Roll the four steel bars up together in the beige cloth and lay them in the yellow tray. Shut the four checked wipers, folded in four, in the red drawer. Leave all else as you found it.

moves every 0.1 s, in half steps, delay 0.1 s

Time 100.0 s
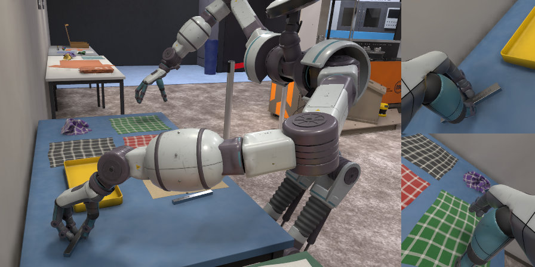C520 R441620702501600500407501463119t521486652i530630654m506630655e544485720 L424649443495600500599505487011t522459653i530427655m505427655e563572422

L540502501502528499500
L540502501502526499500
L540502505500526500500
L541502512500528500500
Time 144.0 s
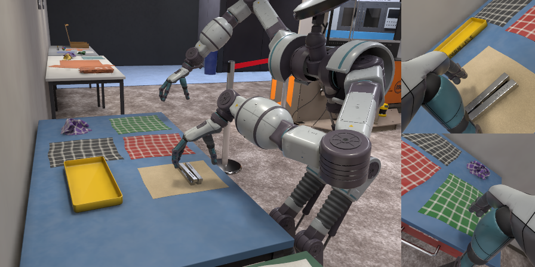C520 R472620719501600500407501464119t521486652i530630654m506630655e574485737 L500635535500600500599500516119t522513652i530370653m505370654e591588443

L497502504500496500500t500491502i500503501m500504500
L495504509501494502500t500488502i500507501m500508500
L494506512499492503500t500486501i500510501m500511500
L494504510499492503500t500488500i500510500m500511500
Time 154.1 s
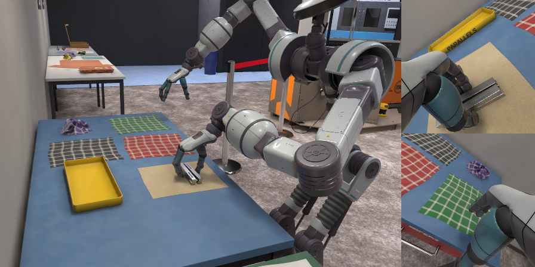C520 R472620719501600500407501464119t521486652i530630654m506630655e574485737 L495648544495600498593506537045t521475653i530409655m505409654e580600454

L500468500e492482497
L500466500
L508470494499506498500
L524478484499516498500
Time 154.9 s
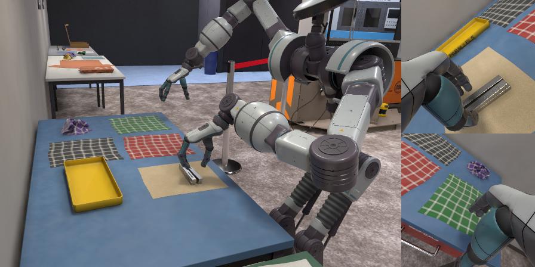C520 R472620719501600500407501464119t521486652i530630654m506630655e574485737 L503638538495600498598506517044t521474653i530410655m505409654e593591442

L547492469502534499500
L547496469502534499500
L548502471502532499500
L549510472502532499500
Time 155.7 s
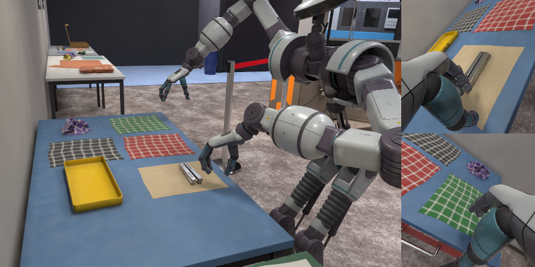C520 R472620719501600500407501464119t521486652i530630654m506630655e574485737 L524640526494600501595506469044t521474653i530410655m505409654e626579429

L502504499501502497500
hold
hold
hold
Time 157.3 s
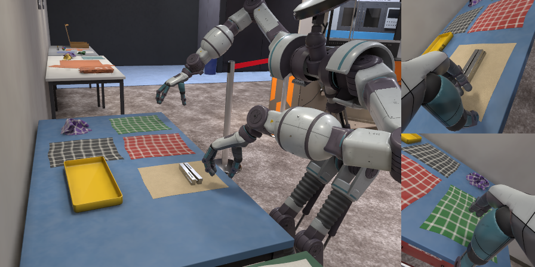C520 R467625706488599492408486464119t521486652i530630654m506630655e578501747 L524640526495600502595505468044t521474653i530410655m505409654e626579428

R483514442493498512500
R480512434493498512500e500570529
R479512428493498512500e500578529
R482514416492498511500e493586528 Le498492496
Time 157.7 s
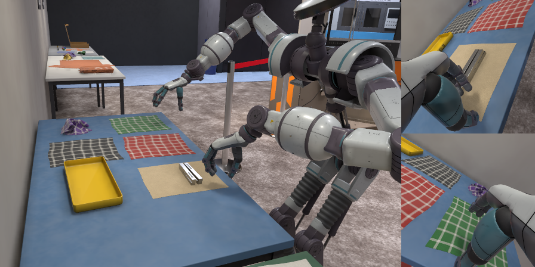C520 R463627694480597486410476463119t521486652i530630654m506630655e577514753 L524640526495600502595505468044t521474653i530410655m505409654e626579428

R484512410493498508500e486584522
R488508408494496507500e481580516
R491510402495496504500e474582510
R497508395496494502500e467580505
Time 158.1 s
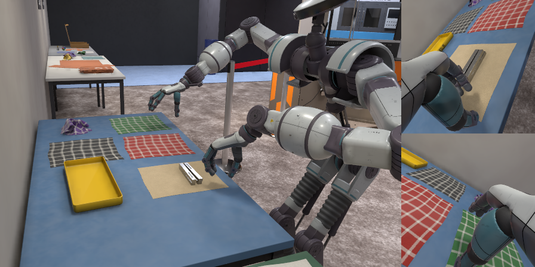C520 R460630671475595480413469463119t521486652i530630654m506630655e573532756 L525640526495600502595505468044t521474653i530410655m505409654e625578428

R500504392496492500500e459576497
R506504387496492497500e455574495
R513504383497490495500e447572487
R521498381500486496500e445562482
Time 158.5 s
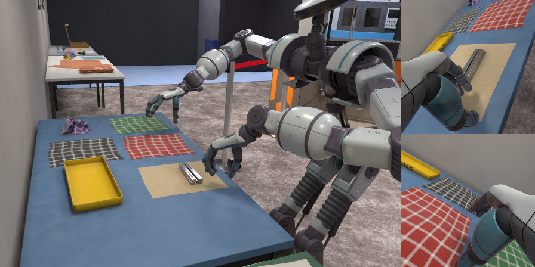C520 R461631649478595477414470459119t521486652i530630654m506630655e563548754 L525640526495600502595505468044t521474653i530410655m505409654e625578428

R527496385502484495500
R535494386503482492500
R541490390504480494500e439544469
R543488395506480495500e437534466
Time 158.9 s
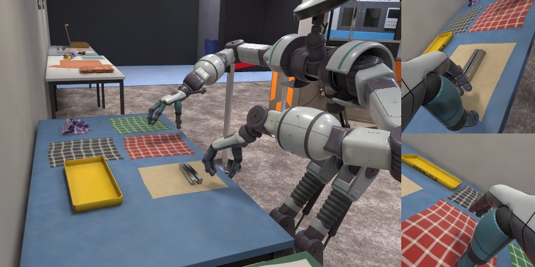C520 R468630624485596477418475448119t521486652i530630654m506630655e550559749 L524640526495600502595505468044t521474653i530410655m505409654e625578428

R549482397508478494500e433526461
R553484406510476493500e438524463
R551484421509476496500e445514464
R552482431510476498500
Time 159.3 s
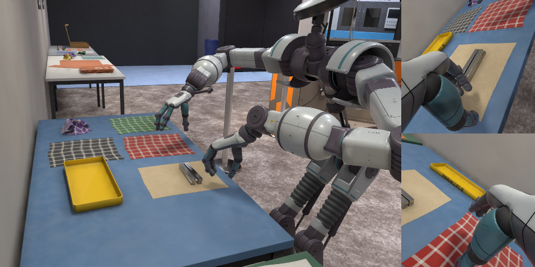C520 R479627604492598481428482433119t521486652i530630654m506630655e537564740 L524640526495600502595505468044t521474653i530410655m505409654e625578428

R551482440510476498500
R548484448510478498500e457506465
R543486455510480498500e459500464
R540488463510482498500e464496471
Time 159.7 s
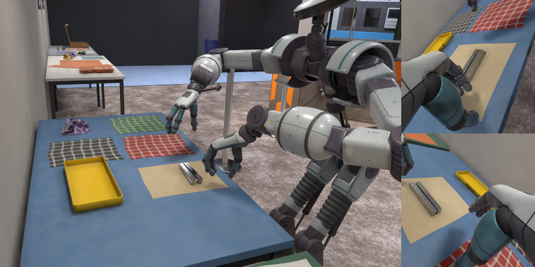C520 R491623591496599489441489420119t521486652i530630654m506630655e527565732 L524640526495600502595505468044t521474653i530410655m505409654e625578428

R536490469508484498500e469496473
R529490477506486499500e476496478
R524492484506490499500e481494483
R517496490504492500500
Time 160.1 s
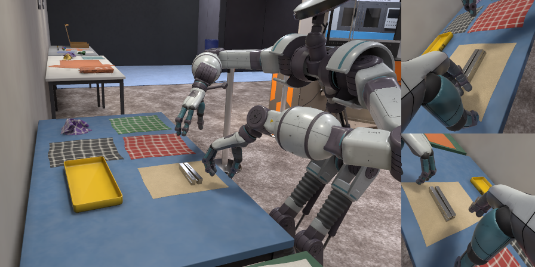C520 R498621587497600494449493414119t521486652i530630654m506630655e522564727 L524640526495600502595505468044t521474653i530410655m505409654e625578428

R512496492503494501500
hold
hold
hold
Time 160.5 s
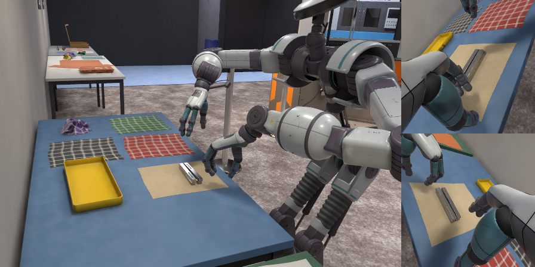C520 R500621586497600495452495412119t521486652i530630654m506630655e521564726 L524640526495600502595505468044t521474653i530410655m505409654e625578428

R501504497t500503501i500497501m500496500
R502506495t500507501i500493501m500493500
R502508495t500510501i500490501m500490500
R503508496t500511500i500490500m500489500
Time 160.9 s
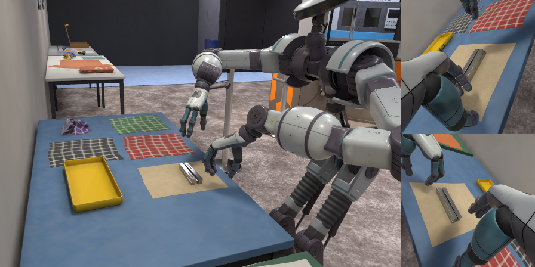C520 R500622585497600495452495412108t522494653i530622655m506623654e520565726 L524640526495600502595505468044t521474653i530410655m505409654e625578428

R503508496t500510500i500490500m500489500
R503506496t500510500i500490500m500489500
R502506495t500510500i500490500m500489500
R504508494t500511500i500490500m500489500
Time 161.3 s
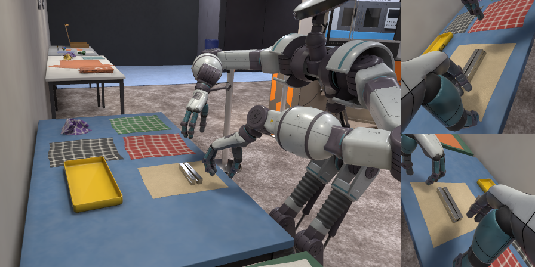C520 R501623584497600495452495412078t522508653i530607655m506607654e520566725 L525640526495600502595505468044t521474653i530410655m505409654e625578428

R505508496t500511500i500489500m500489500
R503508496t500511500i500489500m500490500
R503508496t500510500i500489500m500489500
R503508496t500509500i500494500m500490500
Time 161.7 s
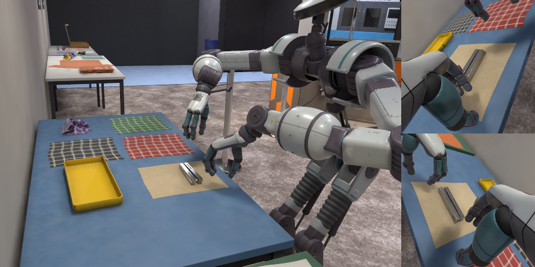C520 R501625583497600495452495412052t522521653i530593655m506593655e519567724 L525640526495600502595505468044t521474653i530410655m505409654e625578428

R503508496t500508500i500494500m500495500
R502508495t500502500i500496500m500497500
R502506495t500503500
R503506496i500497500m500498500
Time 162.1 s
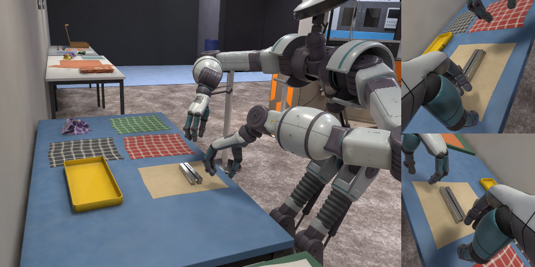C520 R502627582497600495452495412043t522526653i530589655m506589655e518568723 L524640526495600502595505468044t521474653i530410655m505409654e625578428

R503508496499500498500t500508498i500493498m500496499
R505508496t500501500i500500499m500499500
R504508494i500502500m500501500
R502508495
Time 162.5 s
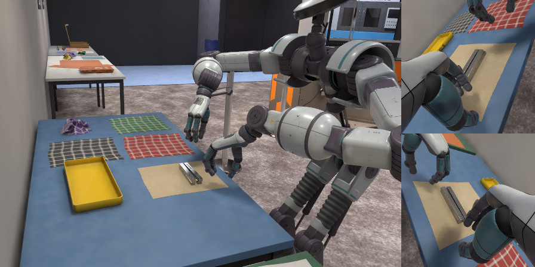C520 R503628581498600495452495412039t521528653i530588654m506588654e518569722 L525640526495600502595505468044t521474653i530410655m505409654e625578428

R503508496
R503506496
R503506496
R502508495
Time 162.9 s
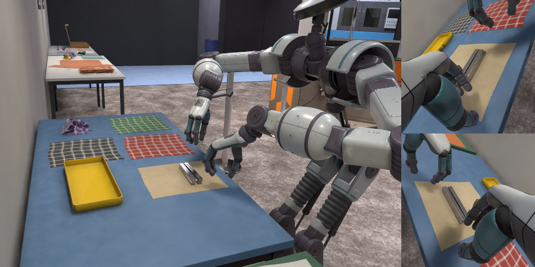C520 R503630580498600495452495413040t521528653i530588654m506589654e517570721 L525640526495600502595505468044t521474653i530410655m505409654e625578428

R502508495
R503508496
R505506496
R505506496
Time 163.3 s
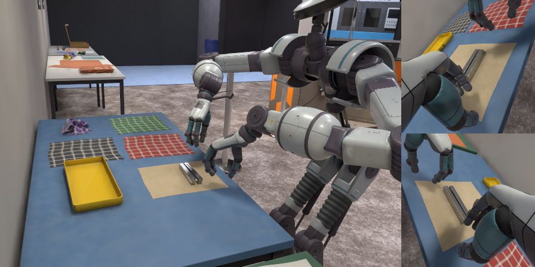C520 R504631579498600495452495413040t521528653i530588654m506589654e517571720 L524640526495600502595505468044t521474653i530410655m505409654e625578428

R503508496
R503508496
R502508495
R502508495
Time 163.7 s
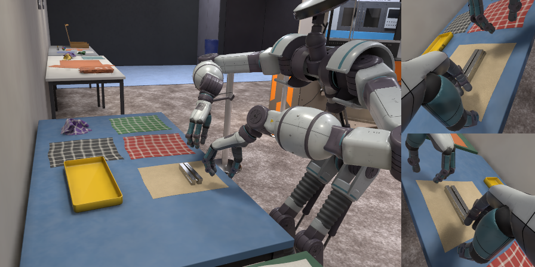C520 R505633578498600495452495413040t521528653i530588654m506589654e516572720 L524640526495600502595505468044t521474653i530410655m505409654e625578428

R503510496e496498495
R501510497
R500510496
R501512497
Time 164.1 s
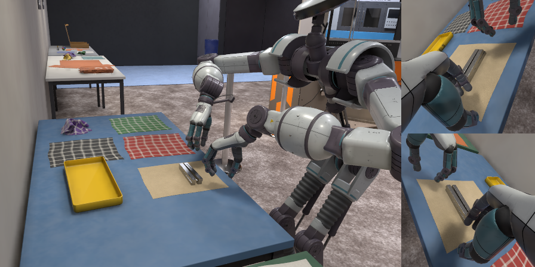C520 R505635577498600495452495413040t521528653i530588654m506589654e515573719 L525640526495600502595505468044t521474653i530410655m505409654e625578428

R501512497
R501510497
R500510496
R500510496
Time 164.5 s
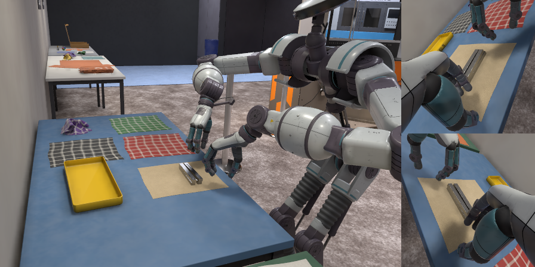C520 R505638577498600495452495412040t521528653i530588654m506589654e515574718 L525640526495600502595505468044t521474653i530410655m505409654e625578428

R503510496
R503510496
R501512497
R501510497
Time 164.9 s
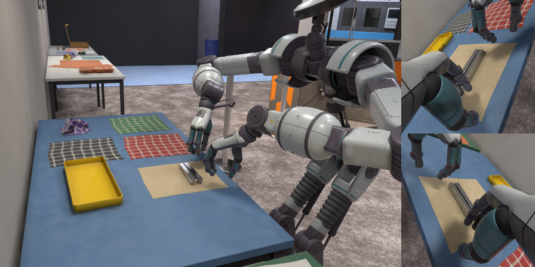C520 R505640576498600495452495413040t521528653i530588654m506589654e515576717 L525640526495600502595505468044t521474653i530410655m505409654e625578428

R501506497
hold
hold
hold
R502502499501486502500t500502500i500499500 L501502502499514503500t500497500i500503500m500503500
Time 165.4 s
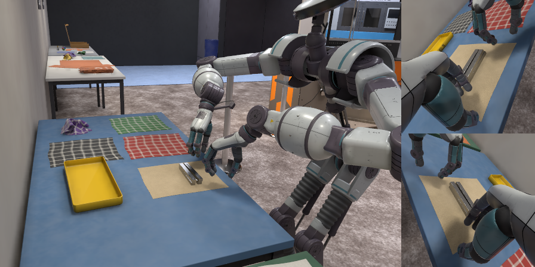C520 R506641576498600495452495413040t521528653i530588654m506589654e515576717 L524640526495600502595505468044t521474653i530410655m505409654e625578428

R503504496500472504500t500506499i500497500m500499500 L502504504497528504500m500501500
R505504496501468506500t500502500i500499500 L500506504495534504500t500499500i500502500m500501500
R506506495501468506500t500499500 L501506506497534504500t500499500i500502500m500501500
R505506496500466504500 L501504506497534504500t501495499i500504499m500502499
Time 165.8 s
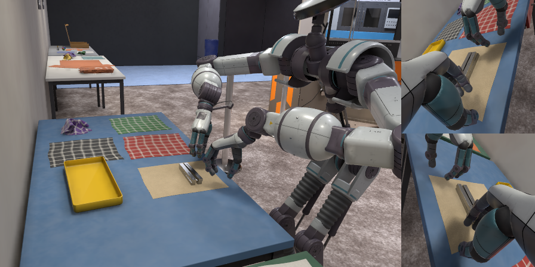C520 R506641575495600495470494405035t521531653i530586654m506588654e514574717 L525641527493600500586506449040t521472653i530412655m505411654e626576428

R505504496500466504500e492480497 L500504504497532504500t500499500i500501500m501500500
R505504496500466504500 L503506505497532504500i500499500m500501500
R505504496500468504500 L503506505497534504500
R505506496501468506500 L500504504495534504500e485482501
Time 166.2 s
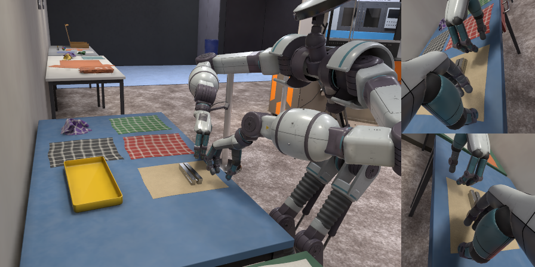C520 R507643574492599493498493400037t521529653i530587654m506588654e513571716 L525642528489599500568507427037t521470653i530413655m506413654e625574427

R505506497503466505500 L501506506495534503500t500501500
R503504496502466504500 L500506504496532502500
R505506496500468504500 L501506506497532504500
R505508496500470504500 L500506504497532504500
